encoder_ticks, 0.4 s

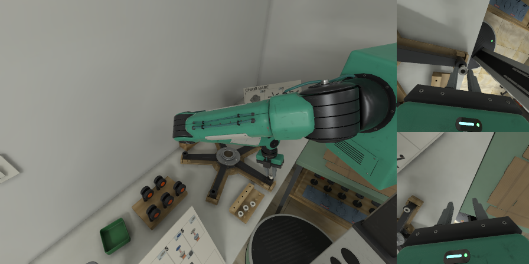R joints 73 47 -107 116 -115 69 102, 452 -207 167, 0 0 -100, -45 -89 0, 47. L joints 59 45 -115 125 54 -60 37, 262 148 99, -21 -14 -97, -78 -58 25, 22. Torso joints 806. Base. Camera -168 610 852, 74 -19 -65, -30 -95 -5
2876,2588,828,3362,741,2836,3203,47,2722,2555,734,3475,2665,1360,2467,22,806,0,0,2048

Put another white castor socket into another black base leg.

2876,2588,828,3362,741,2836,3203,47,2720,2557,733,3474,2662,1361,2466,0,806,0,0,2048
